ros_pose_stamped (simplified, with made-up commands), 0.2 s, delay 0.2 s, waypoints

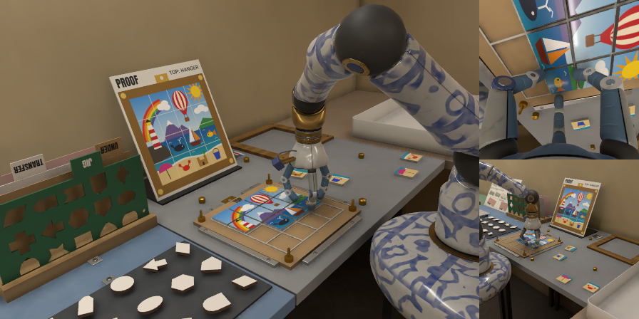R 407 75 850, 0 0 -100, 79 -61 1, 52, tips 0 -33 145, 29 16 146, -31 18 147. Base. Camera -178 769 1321, 71 -59 -37, -66 -75 -6
pose: {position: {x: 0.4065, y: 0.0750, z: 0.8499}, orientation: {x: 0.899, y: 0.439, z: 0.001, w: 0.003}}
gripper: {position: 0.0516}
thumb: {thumb_x: 0.0000, thumb_y: -0.0327, thumb_z: 0.1453}
index: {index_x: 0.0289, index_y: 0.0161, index_z: 0.1457}
middle: {middle_x: -0.0311, middle_y: 0.0176, middle_z: 0.1466}
base: {forward: 0.0000, left: 0.0000, turn_left: 0.000}

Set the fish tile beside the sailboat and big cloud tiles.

pose: {position: {x: 0.4048, y: 0.0657, z: 0.8661}, orientation: {x: 0.902, y: 0.431, z: 0.002, w: 0.002}}
gripper: {position: 0.0682}
thumb: {thumb_x: 0.0000, thumb_y: -0.0406, thumb_z: 0.1468}
index: {index_x: 0.0373, index_y: 0.0221, index_z: 0.1468}
middle: {middle_x: -0.0332, middle_y: 0.0190, middle_z: 0.1466}
